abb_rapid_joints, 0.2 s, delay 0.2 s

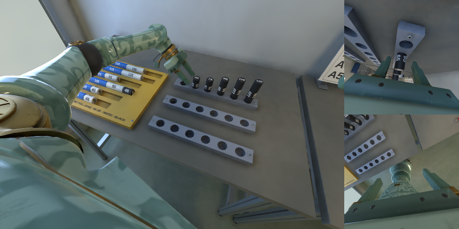R joints 139 29 -93 101 -95 122 -148, 399 -100 354, 0 0 -100, 0 -100 0, 110. L joints 77 50 -72 60 144 -82 -54, 610 311 60, 18 -67 -72, 97 26 1, 56. Torso joints 292. Base. Head 38 52. Camera 144 46 470, 49 38 -79, 61 -79 0
T_ROB_R: MoveAbsJ [138.5,28.6,-92.9,101.1,-95.1,122.4,-147.8], vmax, fine, tool0;
T_ROB_R: g_MoveTo 110.0;
T_ROB_L: MoveAbsJ [77.1,50.4,-71.7,60.4,144.1,-82.0,-53.8], vmax, fine, tool0;
T_ROB_L: g_MoveTo 55.6;
Set_torso [291.8];
Set_base [0.0,0.0,0.0];
Set_head [37.9,51.9];

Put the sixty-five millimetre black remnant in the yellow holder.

T_ROB_L: MoveAbsJ [75.3,47.7,-71.5,58.9,142.7,-79.9,-55.3], vmax, fine, tool0;
T_ROB_L: g_MoveTo 37.6;
Set_base [-0.1,0.0,0.0];
Set_head [37.8,51.9];
